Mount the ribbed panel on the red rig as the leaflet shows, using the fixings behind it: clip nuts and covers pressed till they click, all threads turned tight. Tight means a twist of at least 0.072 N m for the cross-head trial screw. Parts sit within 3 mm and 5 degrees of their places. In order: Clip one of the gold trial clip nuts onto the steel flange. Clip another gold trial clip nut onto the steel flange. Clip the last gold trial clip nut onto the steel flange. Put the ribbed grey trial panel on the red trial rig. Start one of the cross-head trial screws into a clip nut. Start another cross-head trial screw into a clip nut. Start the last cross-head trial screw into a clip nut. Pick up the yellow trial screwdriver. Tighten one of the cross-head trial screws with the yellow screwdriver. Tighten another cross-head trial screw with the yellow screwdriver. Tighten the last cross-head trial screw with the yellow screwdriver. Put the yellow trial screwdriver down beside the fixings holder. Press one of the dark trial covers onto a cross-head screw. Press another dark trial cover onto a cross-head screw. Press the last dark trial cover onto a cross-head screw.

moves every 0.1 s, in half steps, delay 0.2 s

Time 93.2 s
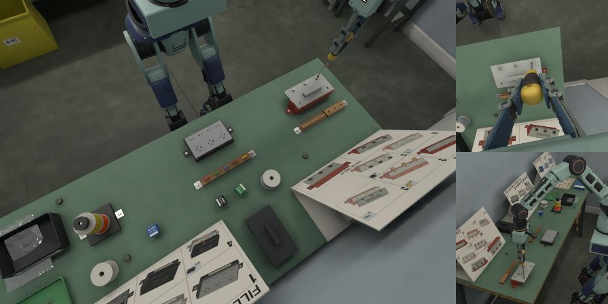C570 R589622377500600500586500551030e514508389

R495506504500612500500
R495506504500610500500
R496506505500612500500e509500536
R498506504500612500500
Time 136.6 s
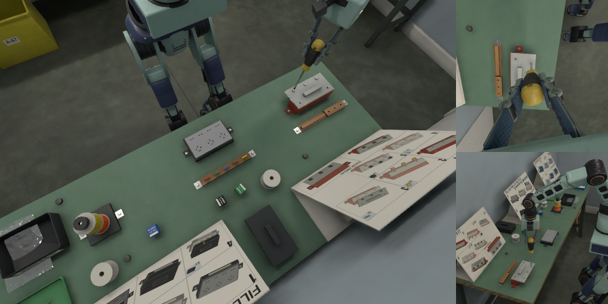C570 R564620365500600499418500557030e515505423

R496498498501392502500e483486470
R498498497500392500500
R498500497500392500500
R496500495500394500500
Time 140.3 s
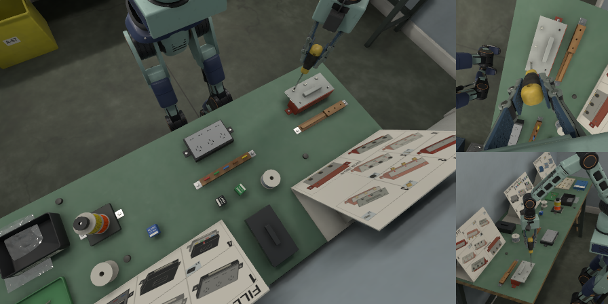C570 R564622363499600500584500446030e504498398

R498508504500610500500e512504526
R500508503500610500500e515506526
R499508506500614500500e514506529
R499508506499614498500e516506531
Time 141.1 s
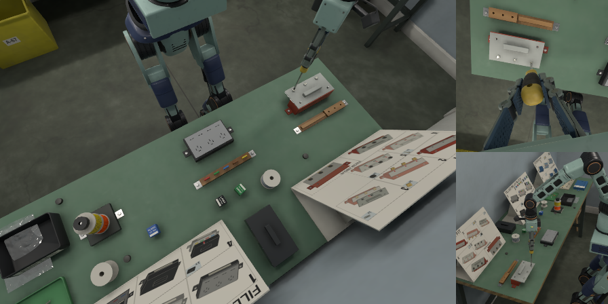C570 R563622364500600500436500423030e509500410

R502508503498612501500
R504508502500610500500e522518536
R503508500500612500500e526524538
R506508501498612501500e526526538
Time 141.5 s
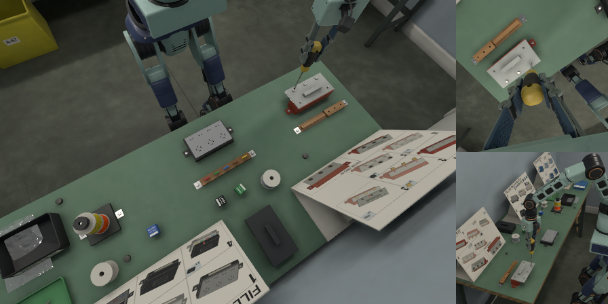C570 R564622365500600500401500484030e512502416

R506508501498612501500e526528538
R504508499498610501500e528530537
R503508498500610500500e528532534
R502508496500610500500
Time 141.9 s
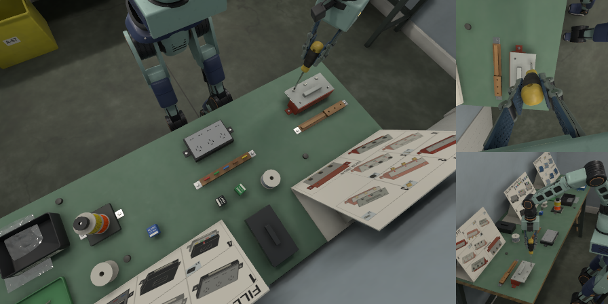C570 R565622365500600500430500571030e517507424

R502508496498610501500
R500508497500612503500
R500508497498610501500e528540531
R498508497500612500500e527544532
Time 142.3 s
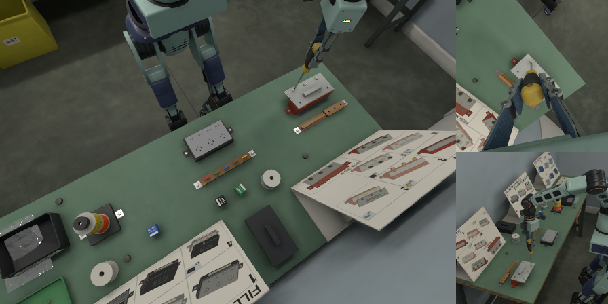C570 R565622364500600500505500600030e522513431

R498508497500606500500
R499508498500566503500
R500508500500524503500
hold
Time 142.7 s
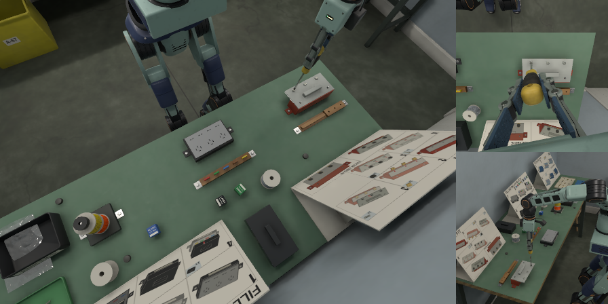C570 R565622363500600500574500568030e527521436

hold
R501498502500496500500
R500490503500484500500
R500490503500448500500
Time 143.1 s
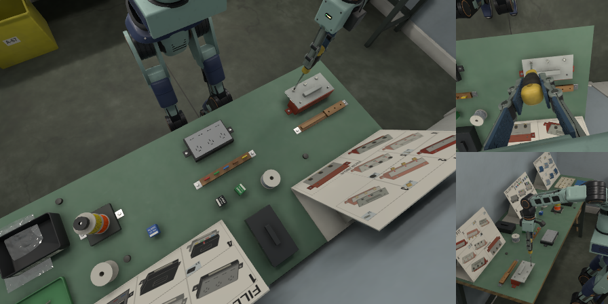C570 R565622363500600500576500565030e528522437

R501496504500412500500
R501498504500394500500e482468479
R500498503500394500500
R498498504500392500500
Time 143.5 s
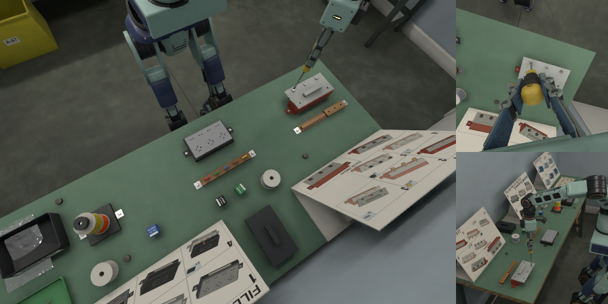C570 R565620364500600500537500593030e525517435

R498498504500392500500
R496500505500390500500
R495500504500392500500
R496500501500392500500e477476472
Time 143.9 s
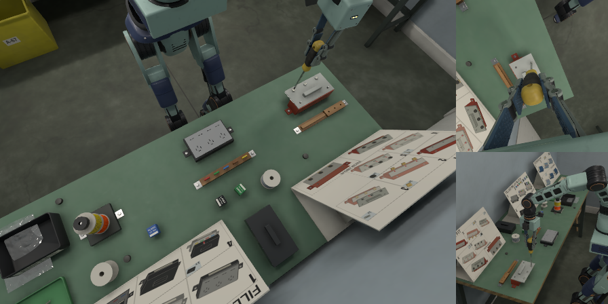C570 R565620365500600500457500590030e520510429

R496498501500392500500
R496498501500392500500
R496498498500390500500
R496500498500390500500
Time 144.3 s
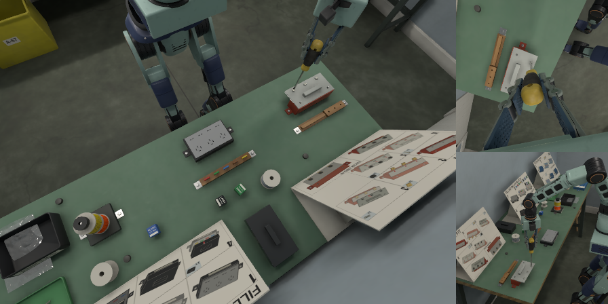C570 R564620365499600500408500539030e515505422

R496500498500390500500e484486472
R496500498500390500500
R498500497500394500500
R498500494500394500500
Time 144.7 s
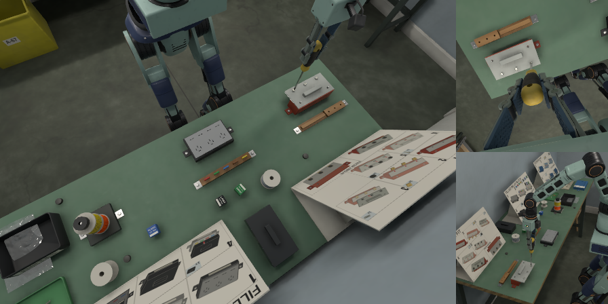C570 R563620365500600499410500457030e510501415

R499498496500392500500
R499498496500392500500e490496477
R502500496500392500500
R503500498498390501500
